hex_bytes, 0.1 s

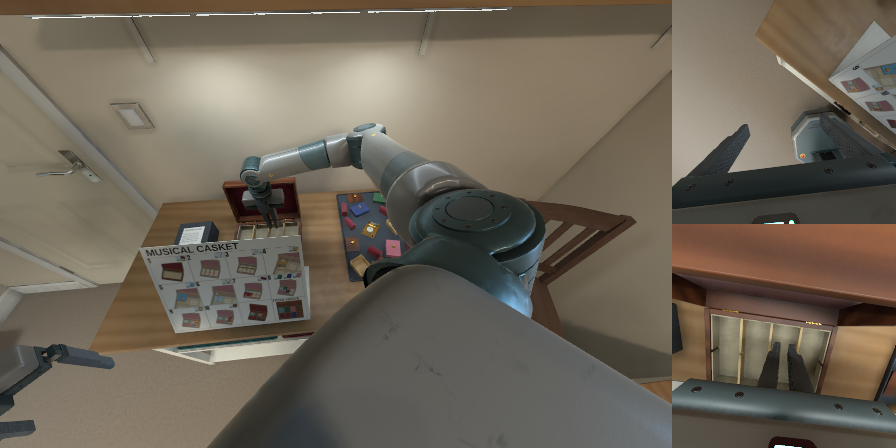R -241 690 531, 0 100 1, 100 0 9, 14. L -548 579 7, 0 100 0, 64 0 76, 128. Base. Head -50 52. Camera 768, 0 79 61, 100 0 0

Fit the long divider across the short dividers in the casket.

7FE963807800800800E44800800800800800800000800800800800800
